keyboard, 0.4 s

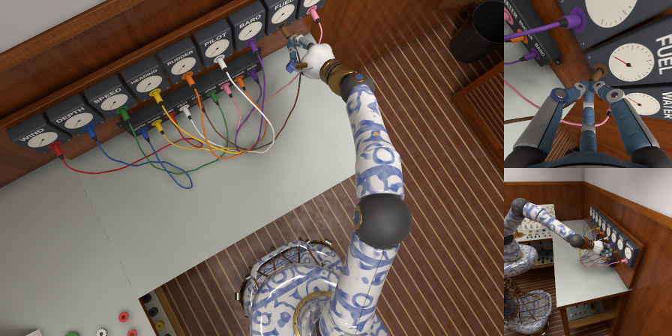R 106 938 501, -50 50 71, 55 -45 70, 0, tips 0 -6 149, 4 4 149, -7 5 149. Base. Camera 2018, 0 98 18, 100 0 0

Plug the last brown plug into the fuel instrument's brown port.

> a2 f2 i9 e2 j5 z71 thumb 0 25 -29 index -26 -15 -48 middle 27 -16 -46
